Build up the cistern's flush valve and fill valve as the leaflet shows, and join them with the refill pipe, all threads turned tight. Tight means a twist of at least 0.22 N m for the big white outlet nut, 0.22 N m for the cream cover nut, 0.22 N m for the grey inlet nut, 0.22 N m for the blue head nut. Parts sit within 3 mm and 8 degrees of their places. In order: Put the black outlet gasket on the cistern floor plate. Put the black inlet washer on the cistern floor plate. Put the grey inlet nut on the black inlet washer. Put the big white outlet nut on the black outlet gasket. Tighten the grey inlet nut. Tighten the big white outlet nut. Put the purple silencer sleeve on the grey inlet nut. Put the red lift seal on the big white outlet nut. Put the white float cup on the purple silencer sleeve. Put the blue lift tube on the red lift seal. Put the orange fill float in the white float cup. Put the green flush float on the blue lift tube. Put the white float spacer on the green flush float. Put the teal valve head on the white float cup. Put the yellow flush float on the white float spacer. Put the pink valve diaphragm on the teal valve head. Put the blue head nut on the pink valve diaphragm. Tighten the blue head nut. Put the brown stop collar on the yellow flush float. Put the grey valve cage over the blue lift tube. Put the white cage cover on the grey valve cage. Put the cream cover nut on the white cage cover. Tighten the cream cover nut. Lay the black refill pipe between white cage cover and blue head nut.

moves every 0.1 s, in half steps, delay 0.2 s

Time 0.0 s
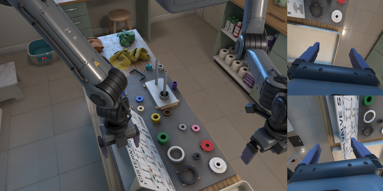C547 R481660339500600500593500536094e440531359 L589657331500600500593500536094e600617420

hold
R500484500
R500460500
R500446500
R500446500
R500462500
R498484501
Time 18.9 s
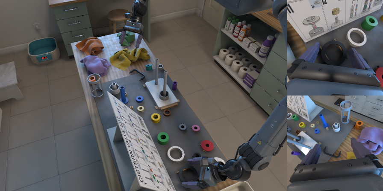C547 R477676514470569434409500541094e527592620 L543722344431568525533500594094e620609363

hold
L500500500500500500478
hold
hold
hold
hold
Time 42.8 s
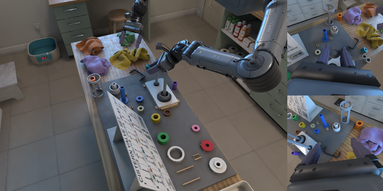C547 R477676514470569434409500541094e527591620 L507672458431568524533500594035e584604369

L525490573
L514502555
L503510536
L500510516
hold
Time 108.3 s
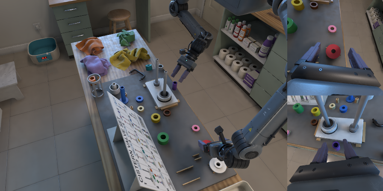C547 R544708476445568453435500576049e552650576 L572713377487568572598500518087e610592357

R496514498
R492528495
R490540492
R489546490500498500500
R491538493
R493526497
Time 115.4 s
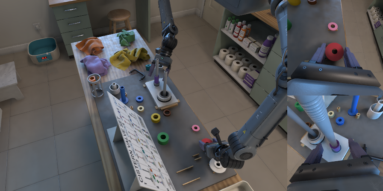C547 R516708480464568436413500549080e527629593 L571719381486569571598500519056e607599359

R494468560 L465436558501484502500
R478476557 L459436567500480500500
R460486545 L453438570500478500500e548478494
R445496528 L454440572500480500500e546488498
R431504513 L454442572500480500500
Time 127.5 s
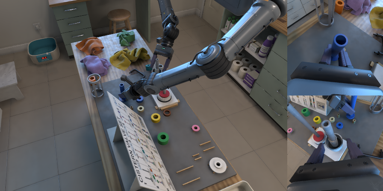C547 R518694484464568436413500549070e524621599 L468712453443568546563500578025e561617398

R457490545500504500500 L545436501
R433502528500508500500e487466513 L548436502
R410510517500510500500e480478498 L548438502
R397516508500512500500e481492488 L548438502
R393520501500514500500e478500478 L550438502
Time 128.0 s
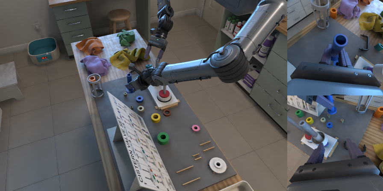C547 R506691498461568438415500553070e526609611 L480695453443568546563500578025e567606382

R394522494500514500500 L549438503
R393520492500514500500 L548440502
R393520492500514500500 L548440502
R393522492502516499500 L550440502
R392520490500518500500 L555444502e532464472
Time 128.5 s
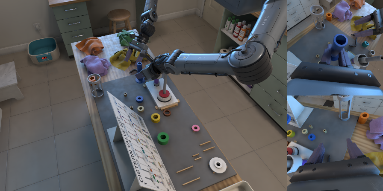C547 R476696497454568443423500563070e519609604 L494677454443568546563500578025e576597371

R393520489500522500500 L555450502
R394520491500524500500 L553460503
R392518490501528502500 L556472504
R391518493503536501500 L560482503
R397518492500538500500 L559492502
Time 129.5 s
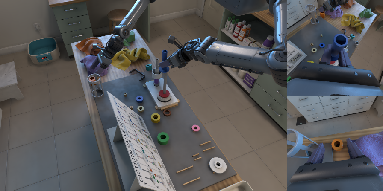C547 R421708492432568472463501593070e509621567 L523663455443568546563500577025e596589359

hold
hold
hold
hold
hold
L498500501
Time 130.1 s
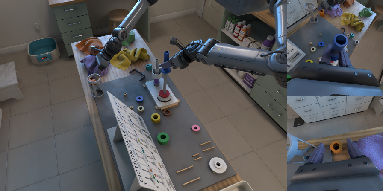C547 R419709492432568474465500594070e509622561 L524664455443568546563500577025e598590359

hold
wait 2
R497508499 L502504499501500502500
R495516499 L502510499503500505500
R495522496 L501516497
R492526495 L502522499
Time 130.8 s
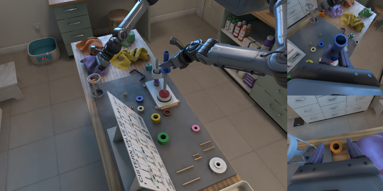C547 R419710492432568474465500594070e509623561 L524665455443568547563500577025e598591359

R491526496 L500536500
R492522495 L500554500e490524511
R495518499 L500570500e485530514
R495514499 L500578500
R498508501 L500582500
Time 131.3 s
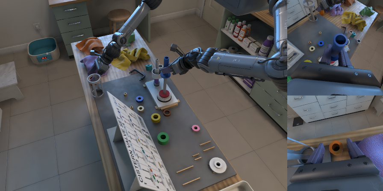C547 R417717491432568474465500594070e511625551 L524674455442566547563500577025e598596360

L500582500
L500578500
L500572500
L500556500
L499536498
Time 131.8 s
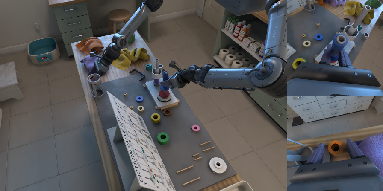C547 R416719491432568474465500594070e511626548 L524696455442566548563500577025e595607366

L499518498
hold
hold
R500500500498500501468 L500500500500500500540
L500500500500500500540
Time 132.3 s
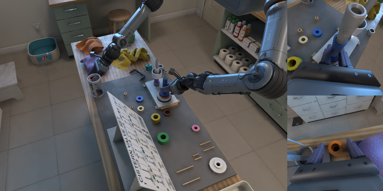C547 R416719491432568474465500594070e511626548 L524705455442566548563500577025e594612369

L500500500500500500540
L500500500500500500540
L500500500500500500540
L500500500500500500535
hold
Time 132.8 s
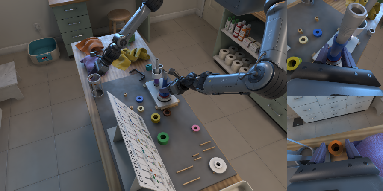C547 R416719491431568474465500594052e512626548 L524705455442566548563500577049e594612369

hold
R500500500500500500492
hold
R500496500 L502498499
R500480500 L509490492
R504462500 L520480483
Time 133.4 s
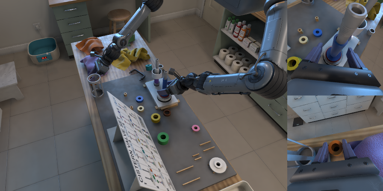C547 R416719491431568474465500594044e512626548 L524705455442566548563500577076e594612369

R524450497 L526474473
R547442497 L531470463
R568438497 L531474446e543456470
R580440497 L527482432
R584442496 L519490423500498500500
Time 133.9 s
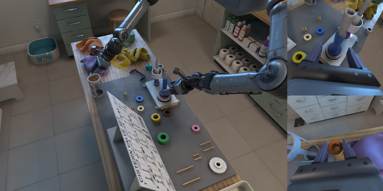C547 R422707491431568474465500594044e509622564 L530700449442566547563500577076e601607364

R587444497 L512498423499496498500
R587444497 L500506423500494500500
R587446497 L490514422500490500500
R588448499 L484522419499484498500
R588450499 L478526417499480498500
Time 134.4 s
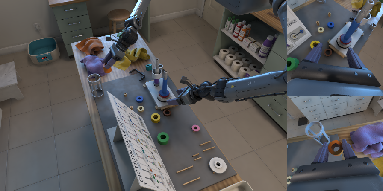C547 R445691490431568474465500594044e512618583 L534698428441566546561500579076e613597358

R590452498 L474528418500476500500
R591454497 L473526416500474500500e494506501
R590456495 L475524415499468498500
R592456489 L475518415499464498500
R591458485 L479518426499466498500
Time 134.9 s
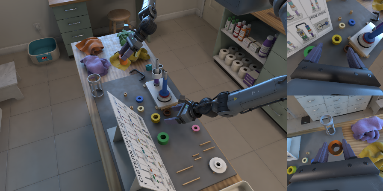C547 R470676490431568474465500594044e515616592 L528705405433567533544500590076e614598358

R592460478 L483520440499472498500
R590462472 L486520464497482499500
R589466465e494528448 L489520486497490499500
R584476468e498532443 L492512495500496500500
R574488472e495522445 L499504498
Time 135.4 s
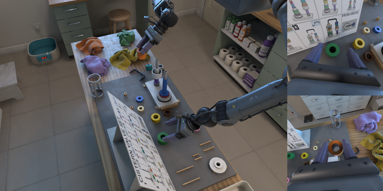C547 R496664485431568474465500594044e512616587 L523710387428568513518500598076e613601359

R553500480e492512456
R534510491e493506469
R517508497e498502485
Re500500496
hold
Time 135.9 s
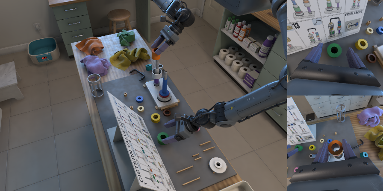C547 R513662479431568474465500594044e511621574 L522712387428568512516500599076e612602360

hold
R502510499 L497508499
R503524501 L494516501
R501542502 L489524502
R502558499 L488530500
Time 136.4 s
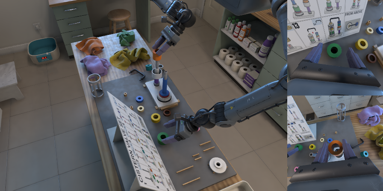C547 R514663479431568474465500594044e510621573 L522712387428568512516500599076e612603360

R502560499 L488532500
R500554500 L491528501
R501544502 L494522501
R500536500 L496516500
R500546500
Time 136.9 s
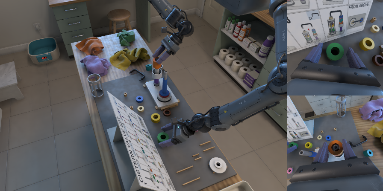C547 R514677479431568474465500594044e505616566 L519720387428568512517500599076e607609364

R500556500 L500502500
R500548500 L500500500
R500536500
R501520502
hold
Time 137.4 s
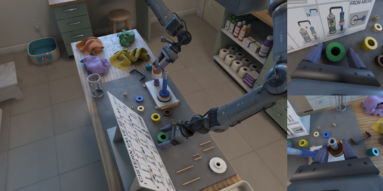C547 R514690479431568474465500594044e503613557 L518722387428568512516500599076e606610365

hold
R502500499
R502500499502500499513 L500500500500500500468
hold
hold
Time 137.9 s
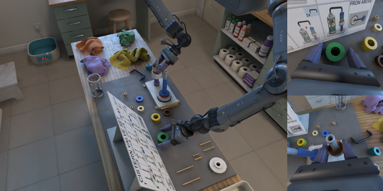C547 R514692479431568474465500594044e503613555 L518722387428568512517500599076e606610365

hold
hold
hold
R500498500 L500496500
R509490504 L501480502
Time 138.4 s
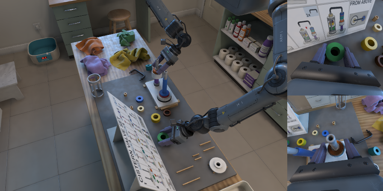C547 R514692479432568474465500594057e503614556 L518722387428568512516500599053e606610365

R521482508 L500462504
R531478512 L503448524500502500500
R536478518500504500500e504506507 L504440546500504500500
R537488527500508500500e507512503 L504436565500506500500
R537500531500510500500e512518500 L505434574500506500500e506470487
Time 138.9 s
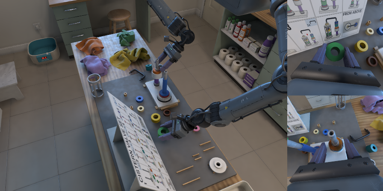C547 R520688481432568475465500594057e504615558 L519713391428568512517500598053e609606362

R532512534500514500500 L506430576500506500500
R529522536500516500500 L505426574502506499500
R522528540500516500500 L506424571502506499500
R514528543500516500500 L504420570500506500500
R504530549500518500500 L503420568500506500500
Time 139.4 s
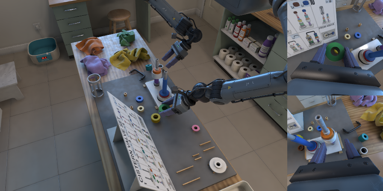C547 R529691490429569483477500597057e507620558 L520693411429568516523500597053e612597358

R498536555500520500500 L504424570
R493540562501522502500 L506430571500504500500
R487542568500522500500 L506438576500506500500e471492501
R488544570500524500500 L505454574501506502500e461500505
R489544567500526500500e509506523 L505470574500506500500
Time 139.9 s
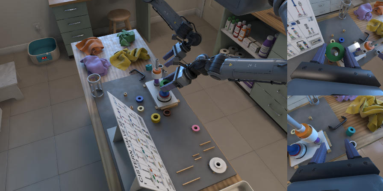C547 R529700506427568497496500600057e509623562 L522672431430569520527500596053e612593357

R494540555500522500500 L507488578502506499500
R490534541502516499500 L505498574500506500500
R492530526502510499500 L504510558500504500500
R495522510 L503514536
R496512500 L502512515
